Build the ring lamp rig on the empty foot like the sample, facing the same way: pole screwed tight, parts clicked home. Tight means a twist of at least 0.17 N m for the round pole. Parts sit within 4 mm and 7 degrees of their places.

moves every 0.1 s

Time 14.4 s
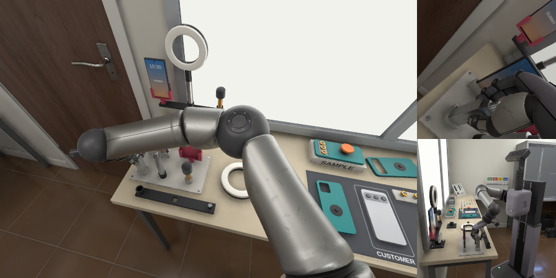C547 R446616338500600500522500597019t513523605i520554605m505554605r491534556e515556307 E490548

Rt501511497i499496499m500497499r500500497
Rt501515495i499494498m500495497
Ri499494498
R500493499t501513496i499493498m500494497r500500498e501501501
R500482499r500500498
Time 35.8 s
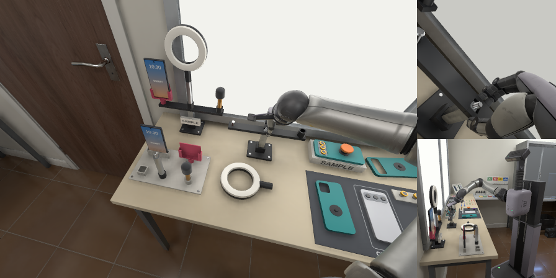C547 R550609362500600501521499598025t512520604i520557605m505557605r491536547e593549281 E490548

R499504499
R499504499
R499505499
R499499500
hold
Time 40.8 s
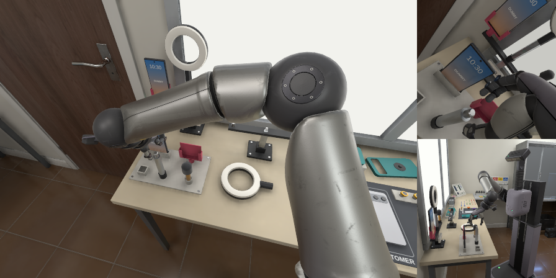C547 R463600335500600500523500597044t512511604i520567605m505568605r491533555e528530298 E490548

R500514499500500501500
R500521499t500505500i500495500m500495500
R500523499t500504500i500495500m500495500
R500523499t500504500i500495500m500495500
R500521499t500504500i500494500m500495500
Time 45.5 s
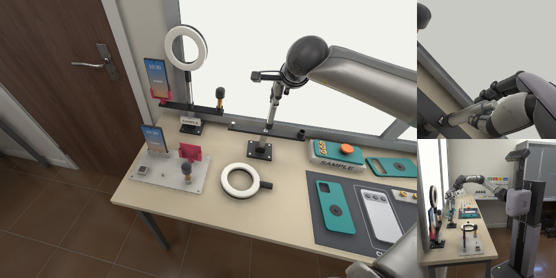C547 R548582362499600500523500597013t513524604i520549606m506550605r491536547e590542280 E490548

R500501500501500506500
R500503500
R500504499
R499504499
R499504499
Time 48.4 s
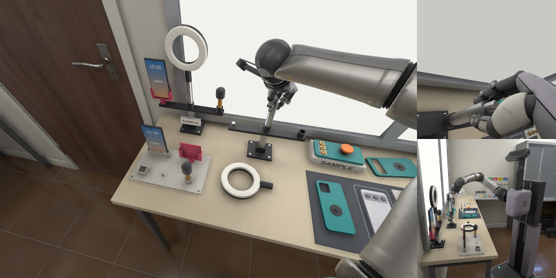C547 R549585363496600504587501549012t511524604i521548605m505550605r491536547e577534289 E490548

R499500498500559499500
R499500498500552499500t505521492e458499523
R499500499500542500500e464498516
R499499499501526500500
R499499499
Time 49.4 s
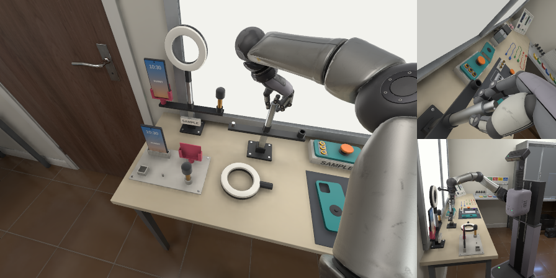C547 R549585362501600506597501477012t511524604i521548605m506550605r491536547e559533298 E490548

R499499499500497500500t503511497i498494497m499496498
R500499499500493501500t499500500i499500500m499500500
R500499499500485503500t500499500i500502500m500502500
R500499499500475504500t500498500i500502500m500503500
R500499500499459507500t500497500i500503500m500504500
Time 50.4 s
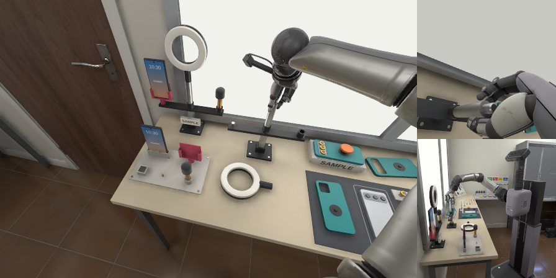C547 R548585362486598485559520578025t512520604i520558605m505558605r491534553e581536286 E490548

R498498502490430503500
R498498502489432501500
R497498501491440499500
R497499500493452499500
R497499499496470499500
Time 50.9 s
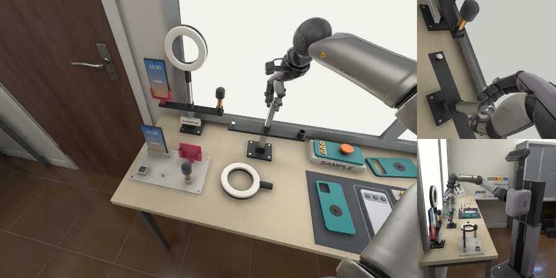C547 R548584362507594468479533592024t512521604i520558605m505558605r491533555e584543288 E490548

R498499499
hold
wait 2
Rt500504500i500496500m500496500
Ri500495500
R500499499500502500500t500504500i500495500m500496500
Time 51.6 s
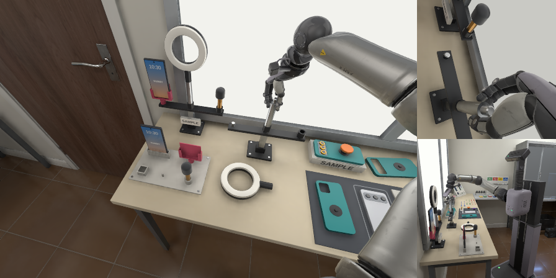C547 R548584362510594467473534590020t512523604i520555606m505555605r491533555e583543289 E490548

R500499499500504500500t500499500m500495500
R500499499500508500500i500500499
R500499499500513499500t501504499i500497499m500499499
R500499499500522499500t502514496i499493498m500496497r500501498
R500499498500533500500t502520494i499490498m500493497r500500497
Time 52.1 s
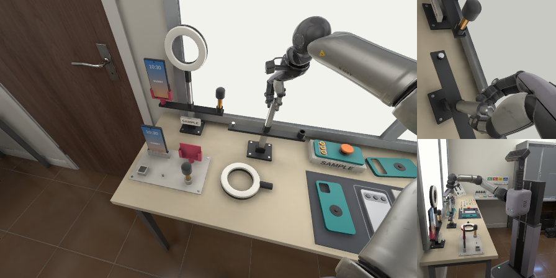C547 R548584362505594466486534593017t512524604i520553605m505554605r491534555e583542289 E490548

R501499498500548500500t502515496i499492498m500493497
R502499498500561500500r500500498
R502499498500570500500m499492497r500500498
R502499497501574499500t504517494i498492497m499491496r500500498
R501499497501575499500t504519494i498491497m499490496r500500498
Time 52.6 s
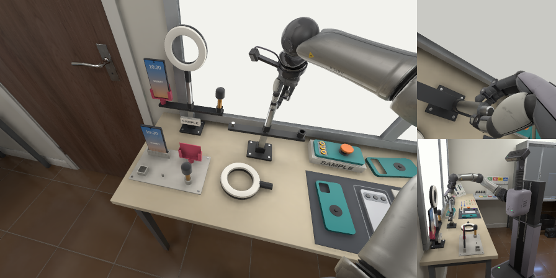C547 R548584362478594474561534571015t511525604i521552605m505554605r491534551e579537289 E490548

R501499496501575499500t505520493i498490497r500500498
R500499496500575500500r500501498
R500499496500573500500r500501498
R499499497500564500500
R498499497501551499500
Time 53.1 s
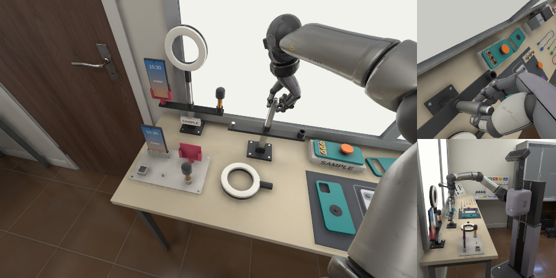C547 R549584362467594507592534481015t511526604i521552605m505554605r491535548e570534293 E490548

R498499498500532500500m500490496r500501499
R499499499500516500500
hold
hold
hold
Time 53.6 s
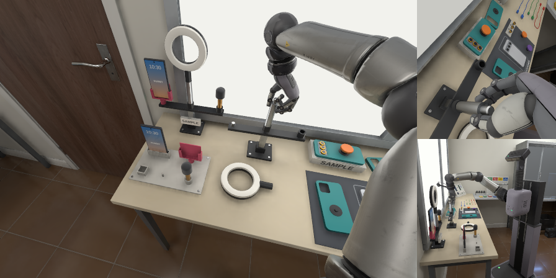C547 R549584362471594516583533456015t511526604i521552605m505554605r491536547e567534295 E490548

R499499500501497500500t504515495i498493497m499492496
R499499500501494500500t502505499i499497499m500497499
R500499500501487501500t500499500i500501500m500501500
R500499500500478501500t500498500i500502500m501502500
R500499501500463501500t500497500i500503500m500504500
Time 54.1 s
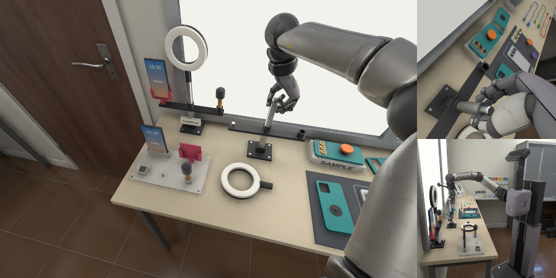C547 R549584362469594513588534467018t511524604i520554606m505555605r491536547e568534294 E490548

R499500502500450500500m500504500
R499499502500441500500t500498500i500502500
R499499502500438500500i500502500m500500501r500499502e519504489
R498499502501436500500t501499500m500499500r500499504
R498499501501436500500m500499500r500499504
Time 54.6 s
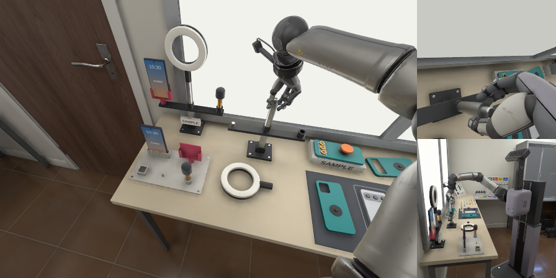C547 R549584362469594485584534542024t511521604i520557605m505558606r491535549e576535290 E490548

R497499501500435500500r500499505
R497499501500436499500t501500500r500499504
R497499501500436499500r500499504
R497499500500438499500r500500502
R497499499500447500500
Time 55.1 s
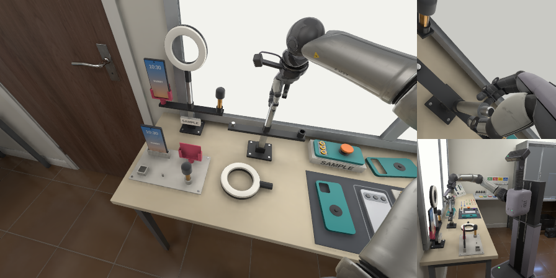C547 R548584362494594467516534593024t512521604i520557605m505557605r491533555e582540288 E490548

R498499499500459500500
R498499499501475500500
R499499499501487500500
hold
R499499499
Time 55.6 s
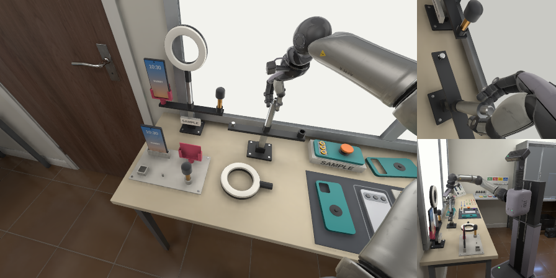C547 R548584362507594467480533592024t512521604i520557605m505557605r491534555e584543289 E490548

hold
hold
R499499499500501500500t500504500i500494500m500495500
hold
R499499499500502500500t500504500i499494500m500495500
R499499499500504500500t500499500i499499500m500495500
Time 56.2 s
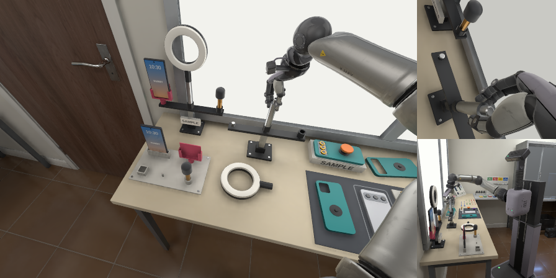C547 R548584362506594467481533592018t512523605i520553606m505553606r491534555e583543289 E490548

R499499499500507500500t501507498i499496498m500497498
R500500499500511499500t502515495i499492497m500493496r500500498
R501500499500520499500t502522492i498489496m499491495
R501499499500530500500t502518494i499492497m499491496r500500497
R501499498500543500500
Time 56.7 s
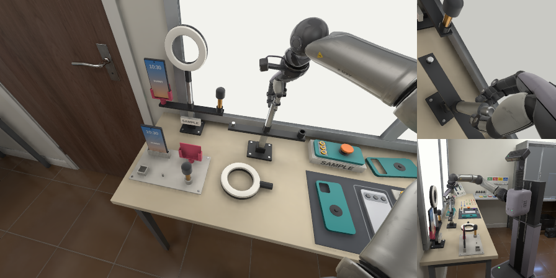C547 R548584362497594467507533594015t512525604i520551605m505553605r491534553e583542288 E490548

R502499498500554500500i499492498r500500498
R502499497500562500500r500500498
R501499497500565500500
R501499496500566500500r500500498
R501499496500566500500
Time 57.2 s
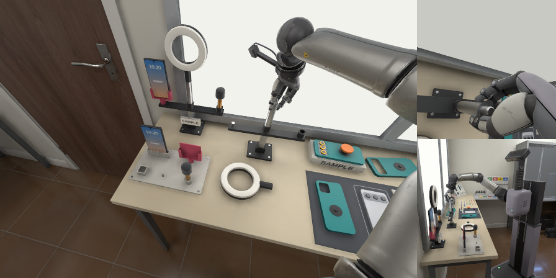C547 R548584362472594482578534553015t512525604i521551605m505553605r491534550e578536289 E490548

R500499496500567499500t503519494i498491497m500490496r500501498
R499499496499565499500r500501498
R498499496500557500500
R498499497500545500500t504519493r500501499
R499499498500529500500
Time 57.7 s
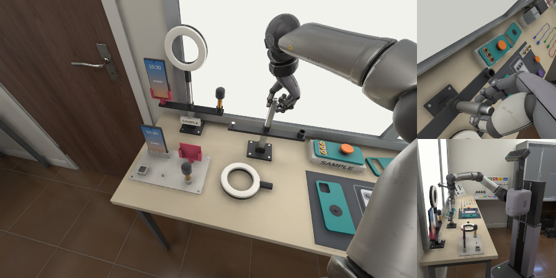C547 R548584362468594508592533478015t512525604i521551605m505554605r491535548e569534293 E490548

hold
R499499499
hold
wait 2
Rt503513496i498493498m500492497r500501499
R499499499500498500500t502506499i499497499m500496499
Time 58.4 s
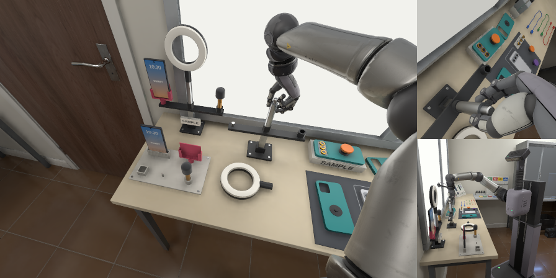C547 R549584362469595510590533471015t512525604i520552605m505554605r491536547e568534294 E490548

R499499499500496500500t500501500i500499500m500499500r500499500
R499499499501490501500t500499500i500501500m500502500r500499501
R499499500501481501500t500498500i500503500m500503500
R499500501501467501500t500497500i500503500m500504500
R499500501500451500500e514500491
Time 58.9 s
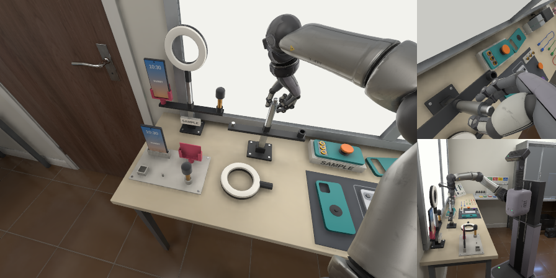C547 R548585362466594502594534496022t512522604i521555606m505557605r491535548e571534293 E490548

R498499502500439500500t500499500m500501500
R498498502500433500500
R498499502500431500500i500502500r500499503
R498499501501430500500
R497499501501430500500r500499504
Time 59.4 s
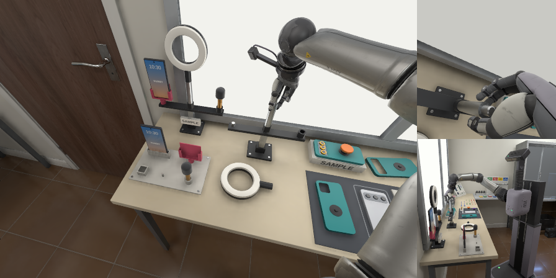C547 R548585362480594473555534576024t512521604i521557606m505557605r491534550e579537289 E490548

R497499500500430500500t501500500i499501500r500499504
R496499500500436500500r500500504
R497499500500446500500r500500503
R498499500501462500500
R499499499501479500500
